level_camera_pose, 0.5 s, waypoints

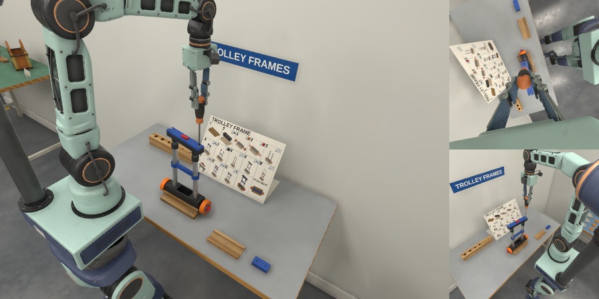R -59 426 844, 0 100 0, -64 0 -77, 31. Base. Camera 974, 3 60 80, 100 -6 0
R485606461500600500436500423031 B500500500

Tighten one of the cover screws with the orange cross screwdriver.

R485607461500600500455500411021
